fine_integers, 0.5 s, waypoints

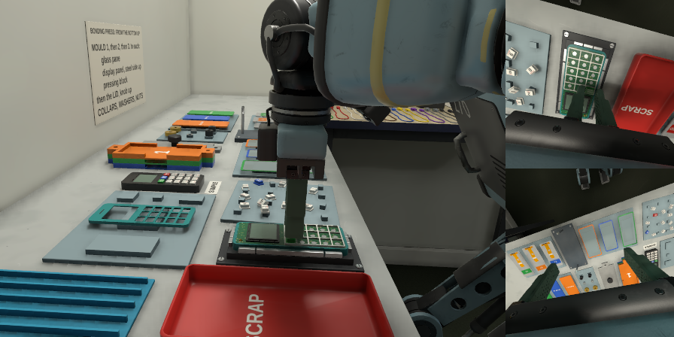R 409 -139 321, 0 0 -100, 0 100 0, 110. L 411 354 49, 0 0 -100, -9 100 0, 18. Base. Camera 399 785 250, 14 -94 -31, -99 -15 2
40908,-13927,32122,2,-31411,-2,11000,41147,35446,4853,-1348,31364,-22,1781,0,0,0

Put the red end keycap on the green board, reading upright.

40906,-13936,32121,1,-31412,-3,11000,41249,27512,6125,8992,30107,50,1781,-13,10,1
